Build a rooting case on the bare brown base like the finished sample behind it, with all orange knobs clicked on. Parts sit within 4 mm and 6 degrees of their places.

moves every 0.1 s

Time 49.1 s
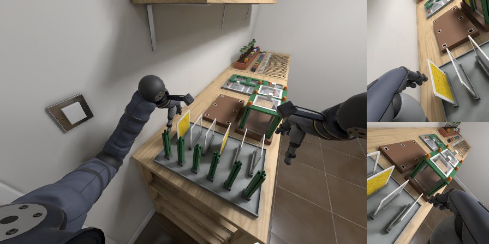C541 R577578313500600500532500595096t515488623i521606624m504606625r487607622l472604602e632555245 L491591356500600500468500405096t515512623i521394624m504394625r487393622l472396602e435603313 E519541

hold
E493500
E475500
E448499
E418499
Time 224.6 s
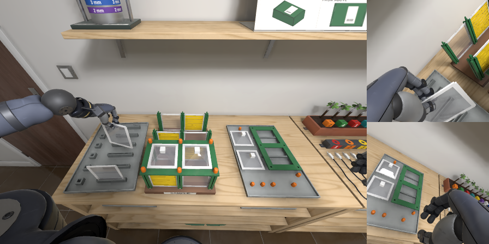C544 R618583286500600500530499595018t515530625i524563625m506564625r490540566l479539560e634547186 L427600350500600501470501405000t515458624i524447625m507447625r490458556l478458551e368547263 E518544

L526458523500517499500r499498499
L529461521501516500500
L532467519501516500500
L538477517501517500500
L544487514500517499500
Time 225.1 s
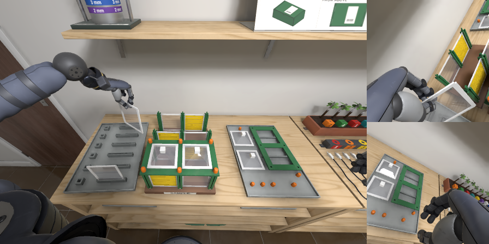C544 R618583286500600500530499595018t515530625i524563625m506564625r490540566l479539560e634547186 L445582361501600502442503419000t515458624i524447625m507447625r490457556l478458551e374551283 E518544

L549496511500516499500
L552501509501516499500e524504539
L554502508501516499500
L554502507501516499500
L554504507501517499500
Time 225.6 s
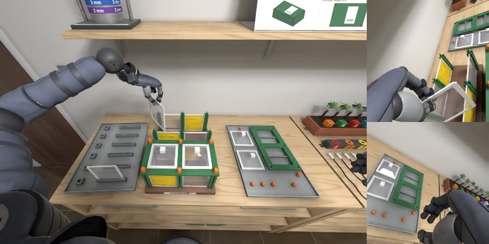C544 R618583286500600500530499595018t515530625i524563625m506564625r490540566l479539560e634547186 L474583366503600502420504440000t515458624i524447625m507447625r490457556l478458551e388555304 E518544

L554504508501517499500
L554503508501516499500
L554503508501516499500
L553503509501516499500e546502528
L553503511501516499500e549502525
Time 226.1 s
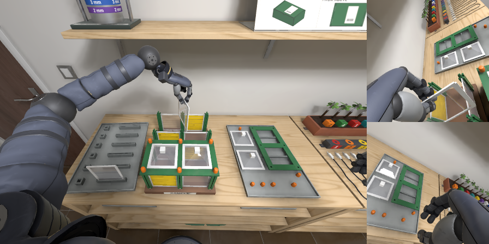C544 R618583286500600500530499595018t515530625i524563625m506564625r490540566l479539560e634547186 L504585371505600501405505468000t515458624i524447625m507447625r490457556l478458551e411558322 E518544

L552503514501516499500e552500522
L551505515500516499500
L548505515500516499500
L544504514501514499500
L534503512501510499500
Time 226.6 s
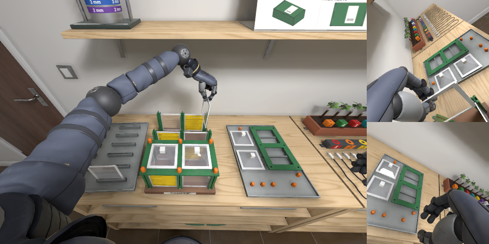C544 R618583286500600500530500595018t515530625i524563625m506564625r490540566l479539560e634547186 L528587378506600500400506495000t515458624i524447625m507447625r490457556l478458551e441558331 E518544

L523502508501507499500
L510500504501504500500
hold
hold
L499500500
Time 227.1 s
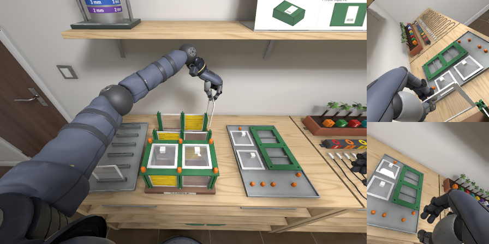C544 R618583286500600500530499595018t515530625i524563625m506564625r490540566l479539560e634547186 L534587380507600500400507502000t515458624i524447625m507447625r490457556l478458551e451557331 E518544

hold
L500502501499500499500
L500504501498500498500t508455469i493526485m497524484
L499507501
L499510501499499499500
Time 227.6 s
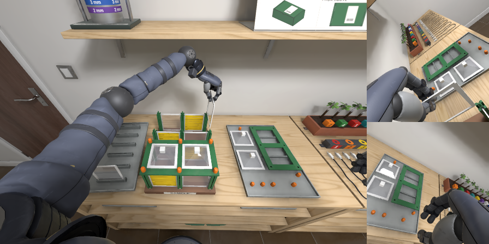C544 R618583286500600500530500595018t515530625i524563625m506564625r490540566l479539560e634547186 L534589381508600498400508502000t515458624i524447625m506447625r490457556l478458551e451559331 E518544

L499513500
L500515500499500500500
L500519500
L500525499
L500532499
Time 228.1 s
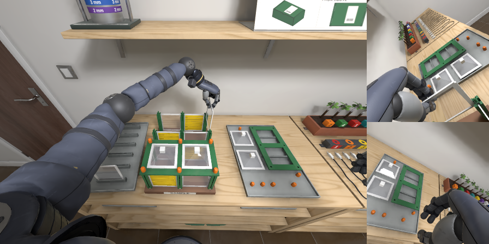C544 R618583286500600500530500595018t515530625i524563625m506564625r490540566l479539560e634547186 L534601381509600497400509501000t515458624i523447625m506447625r490457556l478458551e451564331 E518544

L499536500e499515497
L499539500e501516497
L500540500e503518496
L500540500e504518495
L500535500
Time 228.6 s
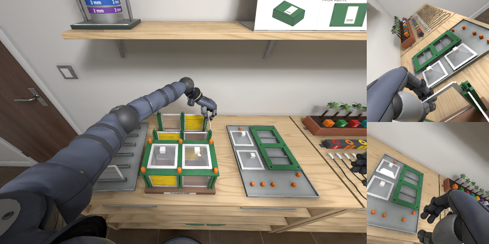C544 R618584286500600500530499595018t515530625i524563625m506564625r490540566l479539560e634547186 L534623381509600497400509501000t515458624i523447625m506447625r490457556l478458551e452574328 E518544

L500528500
L500521500
L499513500
L499507500
L500503500
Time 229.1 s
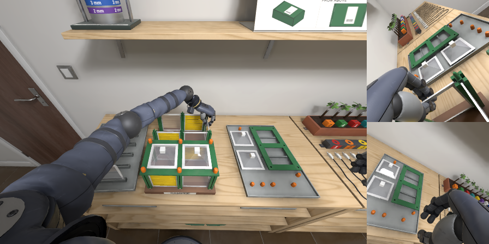C544 R618584286500600500530499595018t515530625i524563625m506564625r490540566l479539560e634547186 L534631381509600497400509501000t515458624i523447625m506447625r490457556l478458551e454578327 E518544

hold
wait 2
Lt503475488i497514493m499513493
Lt499500500i500501500m500501500
Lt500501500i500498500m499499500
Lt500502499i499497500m499497500
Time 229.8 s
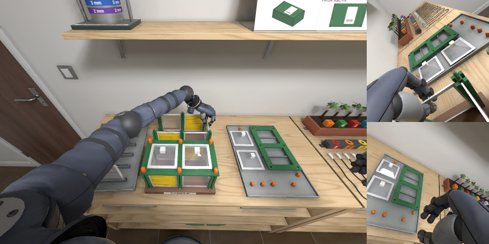C544 R618584286500600500530499595018t515530625i524563625m506564625r490540566l479539560e634547186 L534631381509600497400509501000t515461624i524446626m507446625r490457556l478458551e454578327 E518544

Lt500502499i500496500m500496500
Lt500508500i500492500m500492500r500501502l500501501
Lt500510500i500492500m499491500r501504503l501502505
Lt500507501i500495500m499494500r500501505l500501504
Lr500501504l501502504
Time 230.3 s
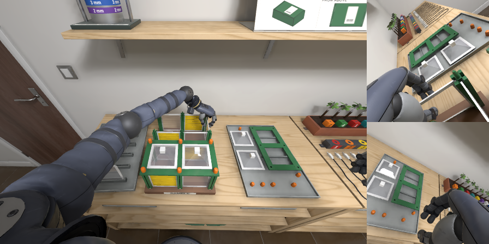C544 R618584286500600500530500595018t515530625i524563625m506564625r490540566l479539560e634547186 L534631381509600497400509501018t515470624i524437625m506436625r490460559l478460554e454579327 E518544

Lr500500506l501501505
L500496500l501501504
L500489500t500499500r500500504
L498479499500499500500r500500502l500500501
L496470497500496500500
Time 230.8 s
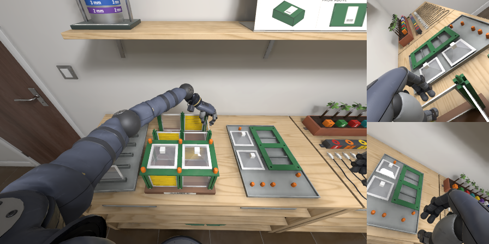C544 R618584286500600500530500595018t515530625i524563625m506564625r490540566l479539560e634547186 L534627380509600497400509500018t515470625i524437625m506436625r490460565l479461559e452577327 E518544

L493462494500493500500
L489458491500490501500e468480504
L484457488500487501500
L478461486500485501500
L472468485499484501500
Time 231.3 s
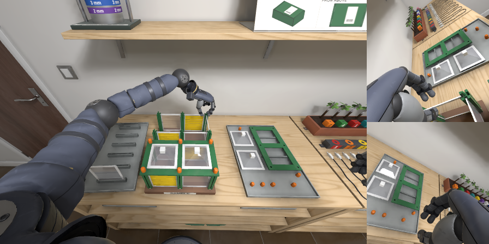C544 R618584286500600500530500595018t515530625i524563625m506564625r490540566l479539560e634547186 L527605375508600500402507480018t515470625i524437625m506436625r490460566l479461559e434568328 E518544

L465475484499484501500
L460481483499484501500
L456485483499485501500
L454486483499485501500
L454487484499484501500e457486478
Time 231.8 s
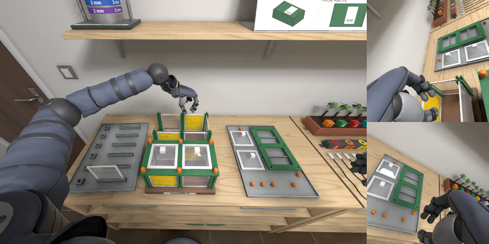C544 R618584286500600500530500595018t515530625i524563625m506564625r490540566l479539560e634547186 L505595366506600501413506452018t515470625i524437625m506436625r490460566l479461559e410562321 E518544

L454487484499484502500e460487476
L455487483499484502500e463489474
L455487483499484502500
L454488484499484502500
L454488484499484501500
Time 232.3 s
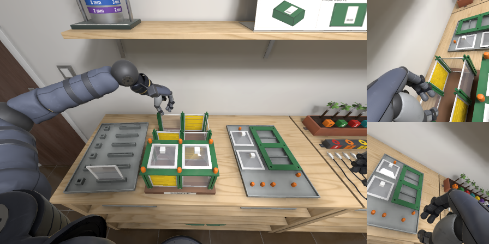C544 R618583286500600500530500595018t515530625i524563625m506564625r490540566l479539560e634547186 L479588357503600502431503427018t515470625i524437625m506436625r490460566l479461559e389555306 E518544

L454490483499485501500
L454492482499485501500
L454495482499484501500
L455497483498485502500
L458498484498486502500
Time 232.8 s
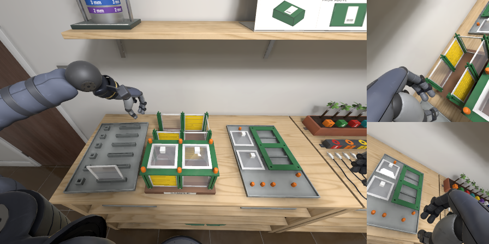C544 R618583286500600500530500595018t515530625i524563625m506564625r490540566l479539560e634547186 L454584348501600501456501410018t515470625i524437625m506436625r490460566l479461559e375551284 E518544

L465498486499488501500
L474499490499491501500
L484499494499495501500
L493500498500498500500
hold
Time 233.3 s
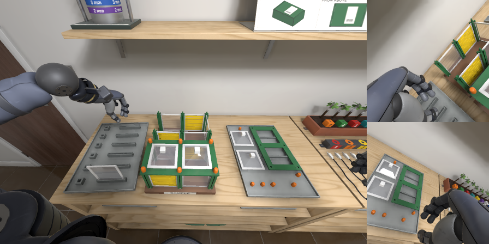C544 R618583286500600500530499595018t515530625i524563625m506564625r490540566l479539560e634547186 L442583343500600500469500405018t515470625i524437625m506436625r490460566l479461559e370549272 E518544

hold
hold
L495506497499498500500t500501500i500499500m500499500
L489514495499496500500
L482523491499493500500
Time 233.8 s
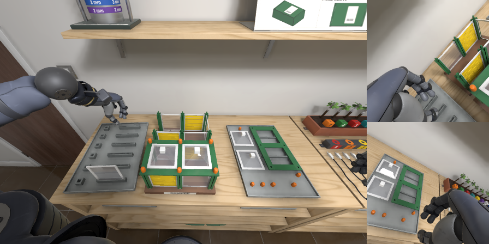C544 R618583286500600500530500595018t515530625i524563625m506564625r490540566l479539560e634547186 L439586342500600499472499404019t515470625i524436625m506436625r490460566l479461559e369549269 E518544

L476530488499491501500
L471535487498490501500e494495469
L470538486498489500500e497495471
L471539485499489500500e498493472
L472538483499490501500
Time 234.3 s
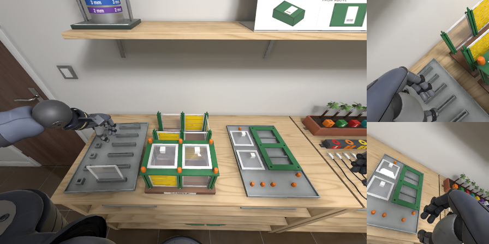C544 R618583286500600500530500595018t515530625i524563625m506564625r490540566l479539560e634547186 L425605335500600496490496401020t515471625i524436625m506435625r490460566l479461559e367545253 E518544

L475535480498492500500
L479532478499493500500
L484528476500494500500
L489524475500496500500
L493518480
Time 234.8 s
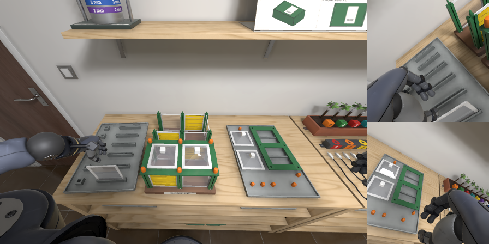C544 R618583286500600500530500595018t515530625i524563625m506564625r490540566l479539560e634547186 L414622322501600495503495400020t515471625i524436625m506435625r490460566l479461559e368541242 E518544

L495513486500498501500
L497507493
Le500503498
hold
hold
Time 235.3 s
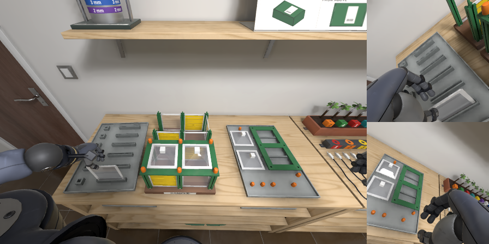C544 R618583286500600500530499595018t515530625i524563625m506564625r490540566l479539560e634547186 L413626319500600495504495400020t515471625i524436625m506435625r490460566l479461559e368541239 E518544

L500503500501500500500
L500507500502500500500
L500512500503500500500
L500515500503501500500
L500515499
